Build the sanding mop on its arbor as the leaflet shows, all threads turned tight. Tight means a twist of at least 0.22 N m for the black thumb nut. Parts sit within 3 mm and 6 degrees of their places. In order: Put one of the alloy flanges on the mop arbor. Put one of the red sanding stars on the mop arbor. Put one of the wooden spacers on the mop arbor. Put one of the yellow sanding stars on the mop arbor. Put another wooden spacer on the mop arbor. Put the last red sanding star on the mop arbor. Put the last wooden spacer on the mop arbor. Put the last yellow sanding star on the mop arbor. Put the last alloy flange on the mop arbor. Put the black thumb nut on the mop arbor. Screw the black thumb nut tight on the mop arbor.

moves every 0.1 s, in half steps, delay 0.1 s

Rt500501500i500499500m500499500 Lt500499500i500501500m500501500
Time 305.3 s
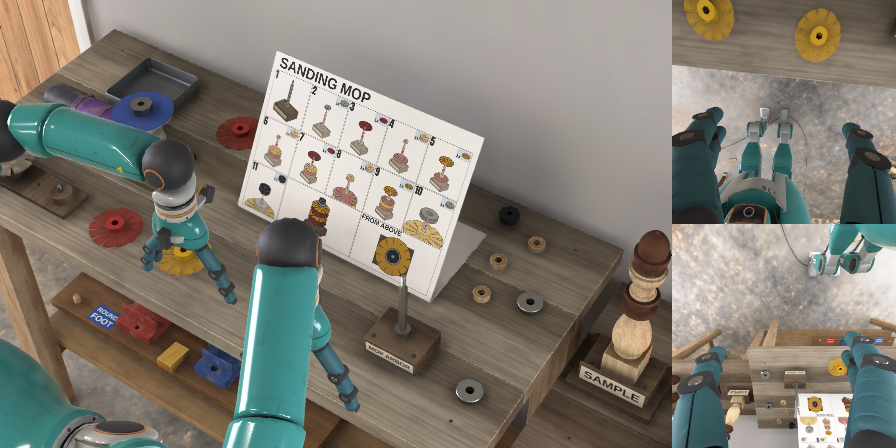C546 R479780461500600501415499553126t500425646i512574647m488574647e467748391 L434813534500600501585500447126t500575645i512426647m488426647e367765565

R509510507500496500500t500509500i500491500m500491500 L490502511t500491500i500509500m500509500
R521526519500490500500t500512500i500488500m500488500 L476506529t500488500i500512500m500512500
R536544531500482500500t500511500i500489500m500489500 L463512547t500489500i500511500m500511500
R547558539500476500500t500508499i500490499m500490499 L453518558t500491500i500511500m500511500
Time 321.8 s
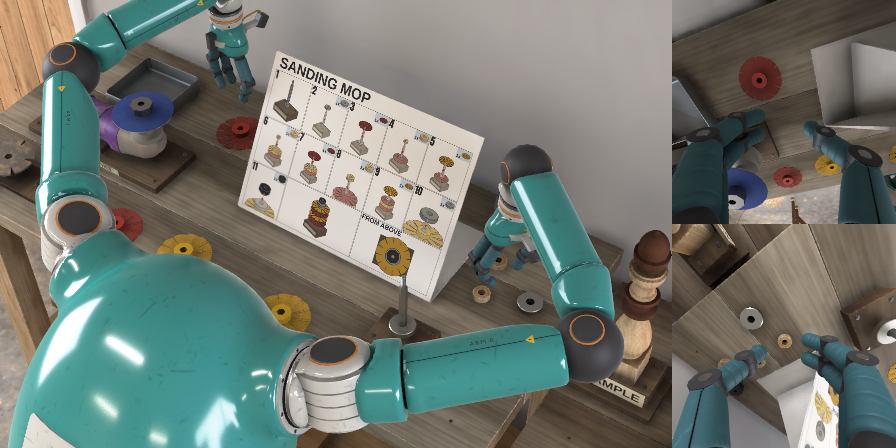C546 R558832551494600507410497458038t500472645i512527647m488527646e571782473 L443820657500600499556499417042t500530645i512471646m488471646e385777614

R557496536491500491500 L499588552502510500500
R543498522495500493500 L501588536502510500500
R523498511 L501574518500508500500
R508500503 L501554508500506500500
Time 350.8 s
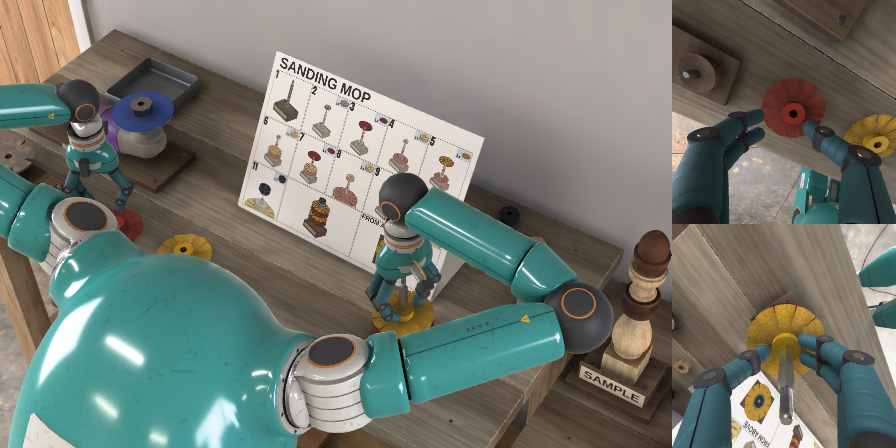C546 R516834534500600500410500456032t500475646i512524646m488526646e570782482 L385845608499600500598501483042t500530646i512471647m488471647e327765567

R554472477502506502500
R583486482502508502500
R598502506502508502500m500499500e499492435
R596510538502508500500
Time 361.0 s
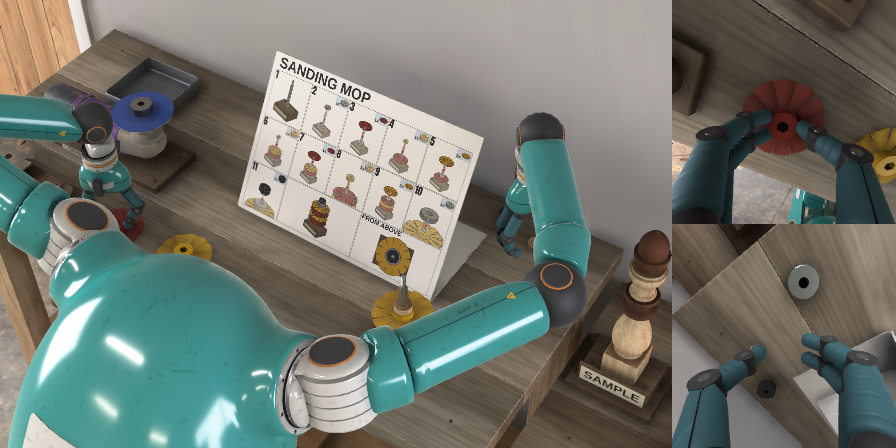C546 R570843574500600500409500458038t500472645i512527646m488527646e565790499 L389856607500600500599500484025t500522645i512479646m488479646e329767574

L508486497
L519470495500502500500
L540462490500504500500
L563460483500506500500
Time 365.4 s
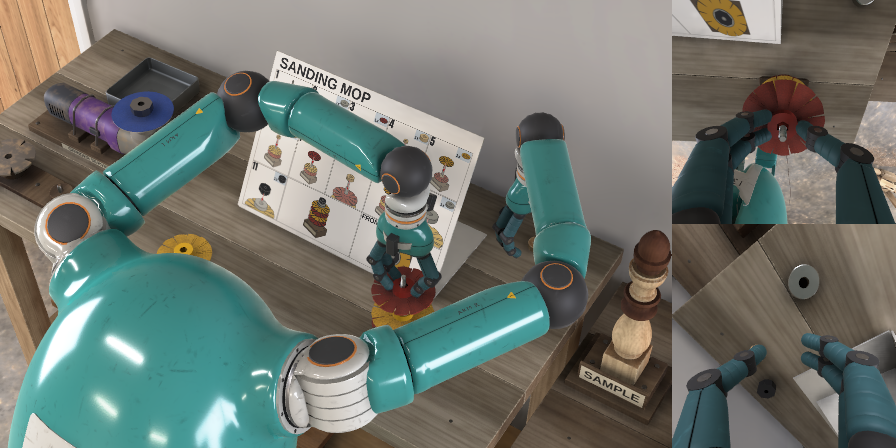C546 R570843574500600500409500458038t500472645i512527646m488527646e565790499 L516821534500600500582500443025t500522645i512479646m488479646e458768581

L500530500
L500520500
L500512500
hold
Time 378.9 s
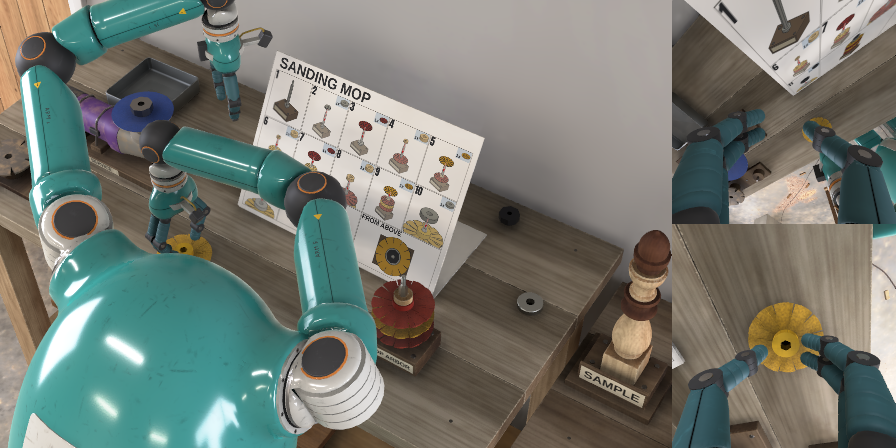C546 R420854588500600500427500431036t500474645i512527646m488526646e483791548 L445804626500600500526500403042t500530645i512471646m488471647e376768610

Rt500504501i500496501m500496501
Rt500501500i500501500m500495500
Rm500498500
Rt500506498i500495499m500496499
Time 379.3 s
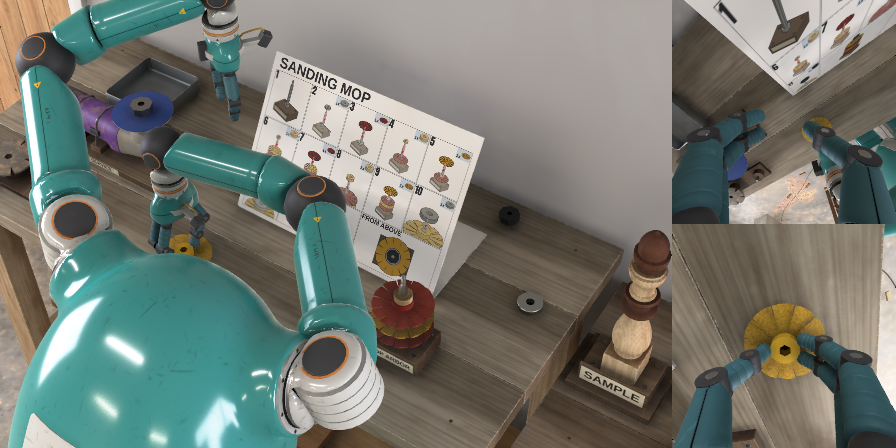C546 R420857588500600500428500431029t500477646i512523647m488522647e483793548 L445804626500600500526500403042t500530645i512471646m488471647e376768610

Rt500510497i500491498m500494498
Rt500507498i500494499m500495498
R502498500t500509497i500494498m500494497
R507486497500502500500t500510497i500493498m500493498
R515470492m500493498
R537458481500504500500e550468501
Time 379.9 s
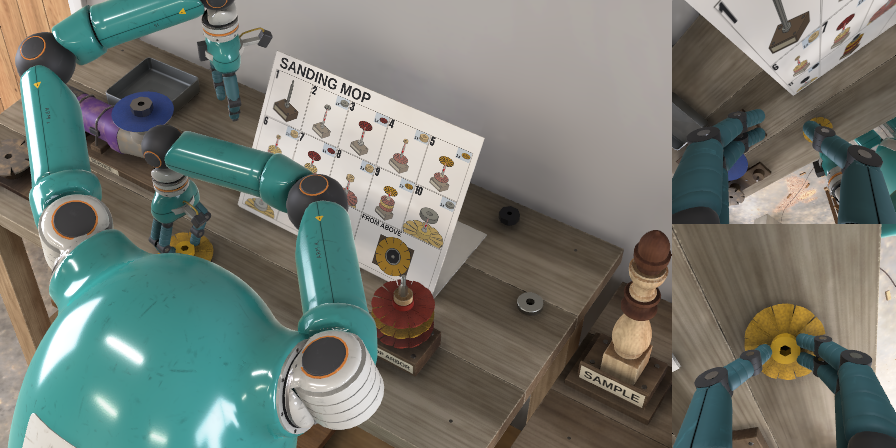C546 R421855588500600500427500432026t500478646i512521647m488521646e484792548 L445804626500600500526500403042t500530645i512471646m488471647e376768610

R559452472500506500500
R574448464500508500500i500492498m500492498
R581446459500508500500t500511496i500491497m500491497
R585444458498508500500t500513495i500490497m500490497
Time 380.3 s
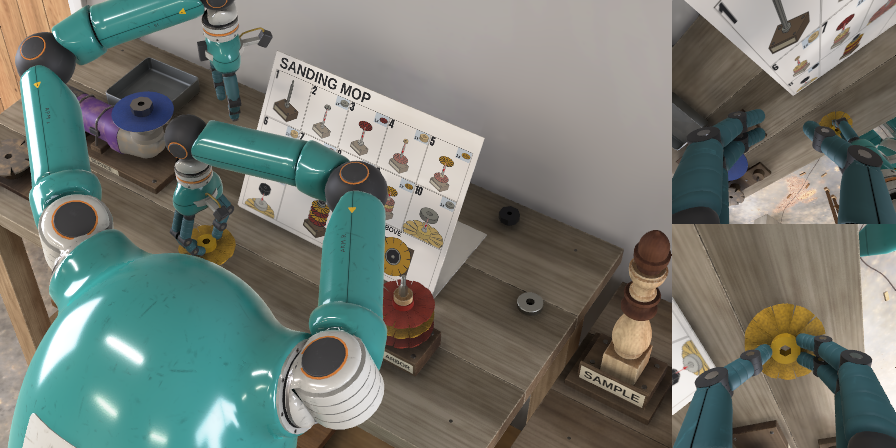C546 R434844582500600500424500435026t500478646i512521647m488521646e499785548 L445804626500600500526500403042t500530645i512471646m488471647e376768610

R585446456498508500500
R585446454498508498500e585466468
R585448454498508498500e584468462
R585448454500508500500e583470455
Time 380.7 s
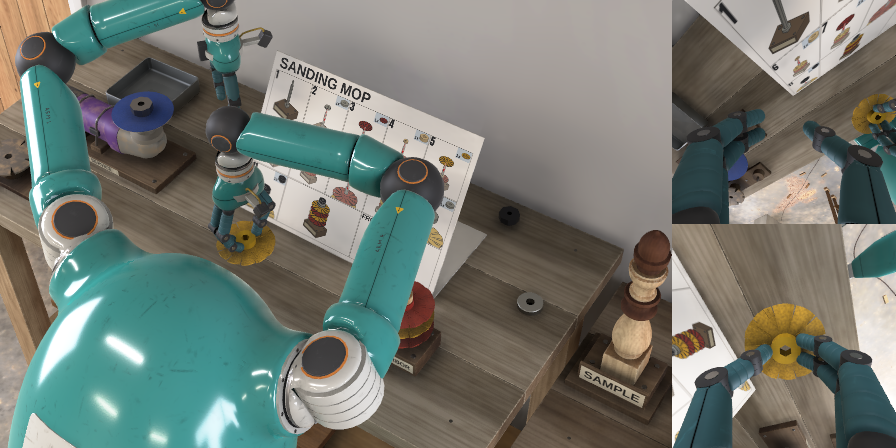C546 R453832572500600500420500440026t500479645i512521646m488521646e519779542 L445804626500600500526500403042t500530645i512471646m488471647e376768610

R588452452498510500500e582474449
R588452450498510500500
R586452450498508500500
R586456450498508500500
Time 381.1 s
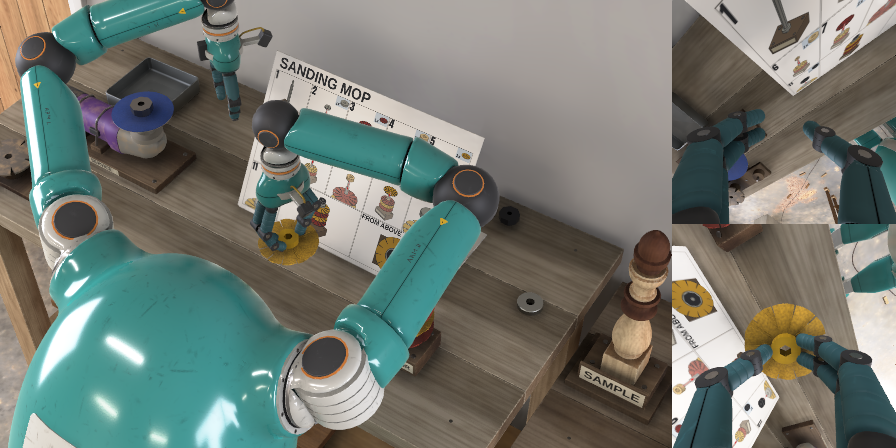C546 R472822561500600501416500445026t500479645i512521646m488521646e537774531 L445804626500600500526500403042t500530645i512471646m488471647e376768610

R586458450498508500500
R589460446498508500500e564482418
R589462444498508498500e559476410
R589464444500508498500e553468396
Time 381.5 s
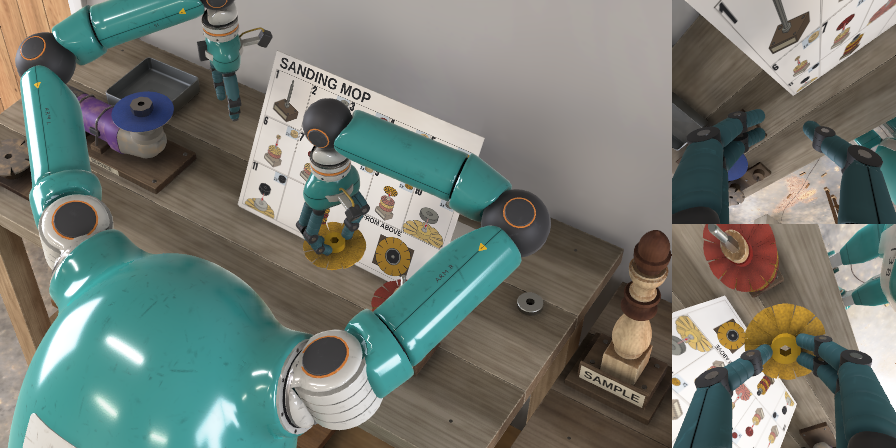C546 R491813550500600500413500451026t500479645i512521646m488521646e553770515 L445804626500600500526500403042t500530645i512471646m488471647e376768610

R585470443500508500500e548476392
R579482445498508500500t500511497m500491498e541492399
R570494449498508500500t500508497i500492498m500493498
R552508463
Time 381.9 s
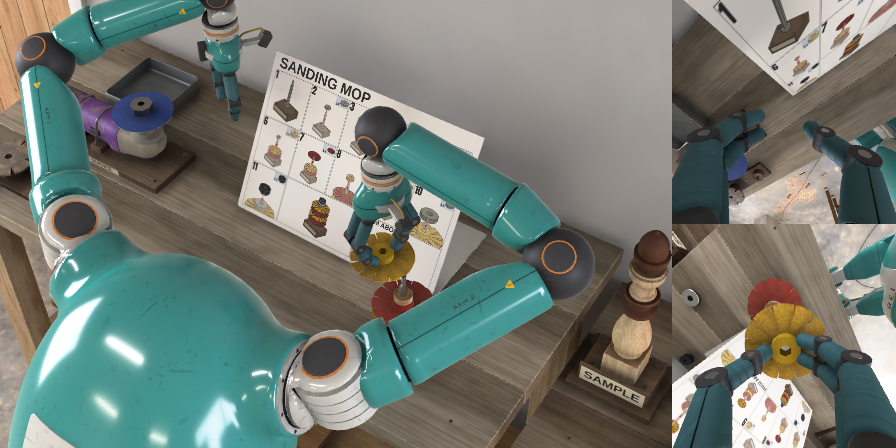C546 R509808538500600500410500456026t500478645i512521646m488521646e563766492 L445804626500600500526500403042t500530645i512471646m488471647e376768610

R532516476498504500500t500509497
R514514490i500493498
hold
hold
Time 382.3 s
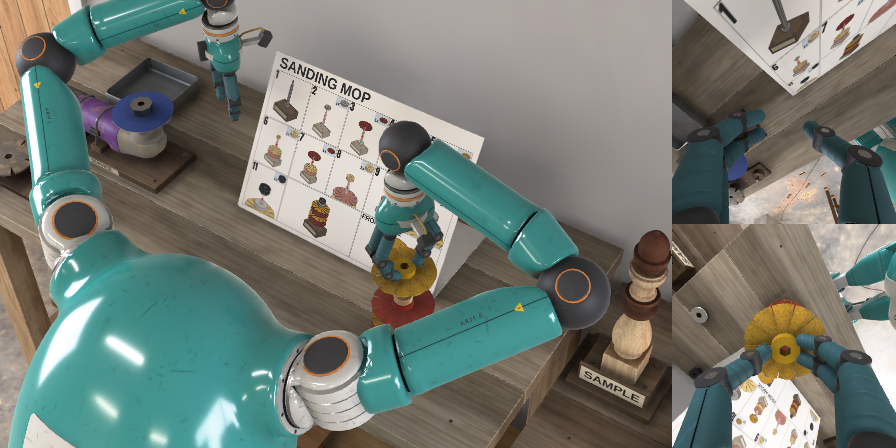C546 R515810534500600500409500458026t500478645i512521646m488521646e567768482 L445804626500600500526500403042t500530645i512471646m488471647e376768610

hold
R498514502500498498500
R498528502
R498534502502498500500
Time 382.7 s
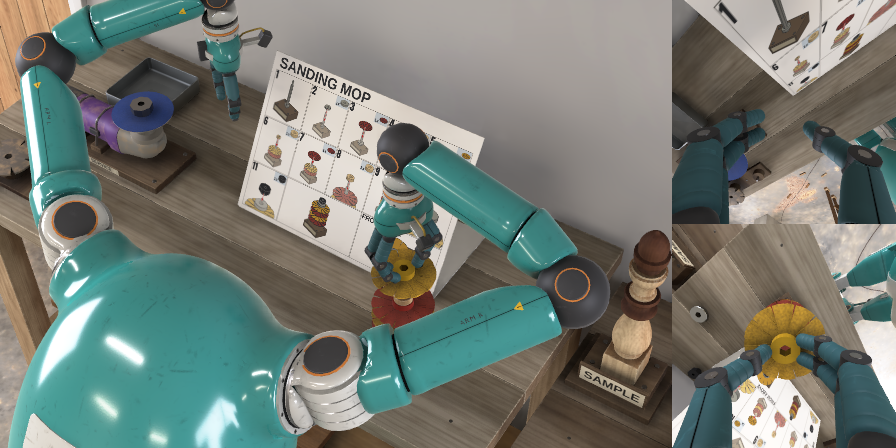C546 R515812534501600500409501458026t500478645i512521646m488521646e567769482 L445804626500600500526500403042t500530645i512471646m488471647e376768610

R498532502
R500532500
R500532500
R500530500
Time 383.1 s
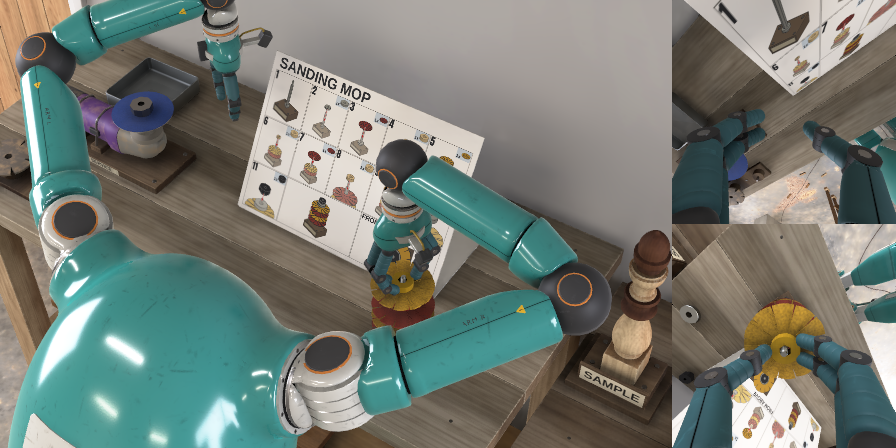C546 R515819534501600501410501457026t500478645i512521646m488521646e568772482 L445804626500600500526500403042t500530645i512471646m488471647e376768610

R500524500
R500514500
hold
Rt500511497i500492498m500492498
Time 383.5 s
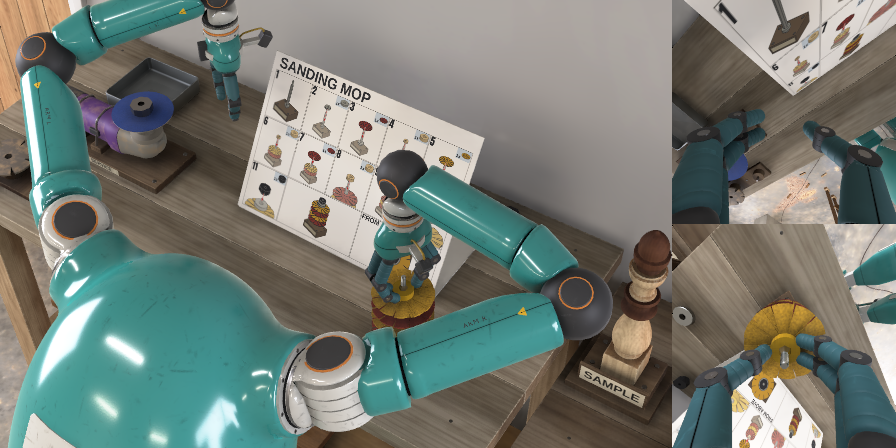C546 R515823534500600501410501457026t500478645i512521646m488521646e568774482 L445804626500600500526500403042t500530645i512471646m488471647e376768610

Rt500512496i500491497
Rt500510497i500493498m500493498
R500500500t500503499i500498499m500498499
R500498500t500499500i500501500m500501500
Rt500498500i500502500m500502500
R500496502t500497500i500503500m500503500
R500494500t500496500i500504500m500504500
R500490500t500490500i500510500m500510500
R502474500t500492500e496484497
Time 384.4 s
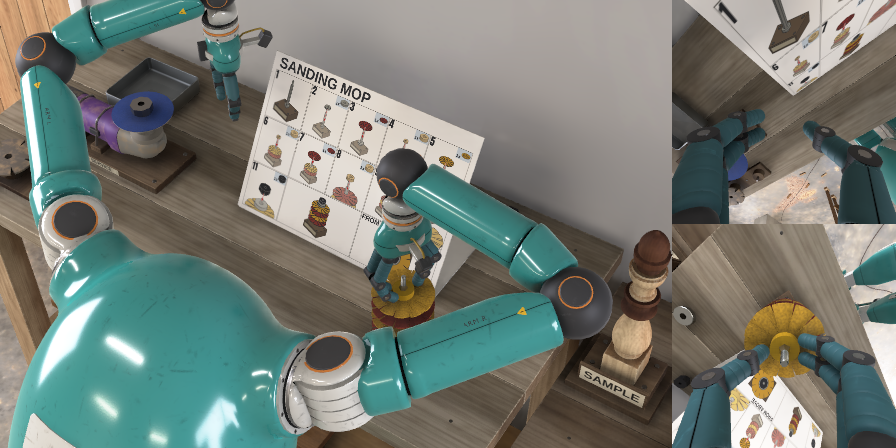C546 R515822534500600501410501457033t500474645i512524646m488524646e568774482 L445804626500600500526500403042t500530645i512471646m488471647e376768610

R506454501t500494500e495476495
R523442505e496476487
R547442513
R572466522498502502500
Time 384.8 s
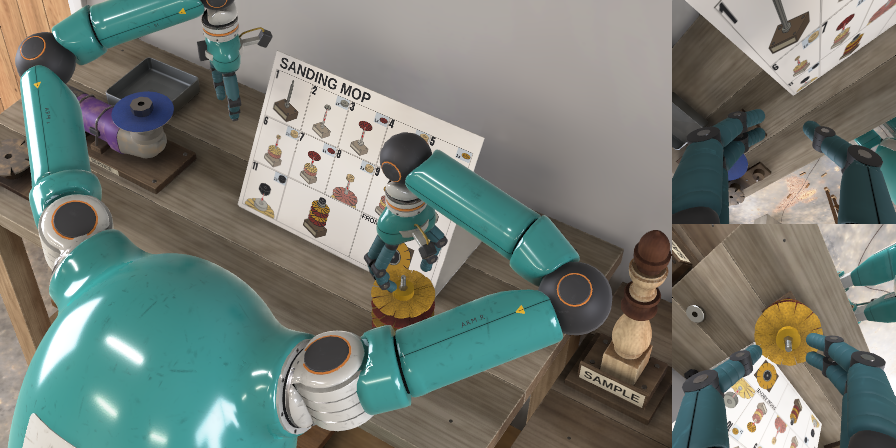C546 R517814535500600501410501457049t500466646i512532646m488532646e567770481 L445804626500600500526500403042t500530645i512471646m488471647e376768610

R587494529
R591520529
R587538529
R581552530
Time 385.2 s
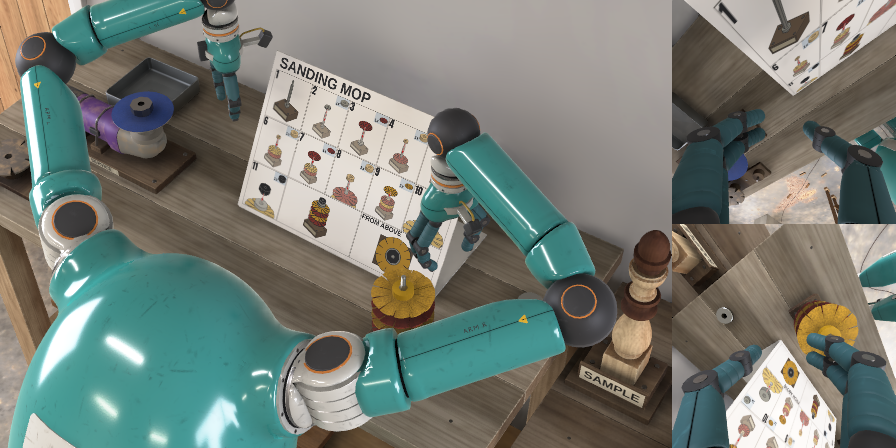C546 R535811540499600500409499458050t500466646i512533646m488533646e569772476 L445804626500600500526500403042t500530645i512471646m488471647e376768610

R577560529e505520495
R571566526
R567568526
R565572525500500500500
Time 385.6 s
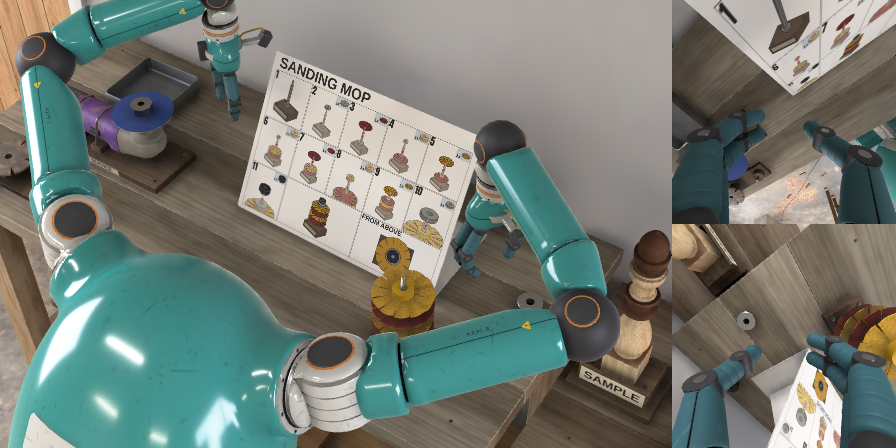C546 R552823546500600500409500458050t500466646i512533646m488533646e570777475 L445804626500600500526500403042t500530645i512471646m488471647e376768610

R563572525
R555570522
R546564519
R534552515
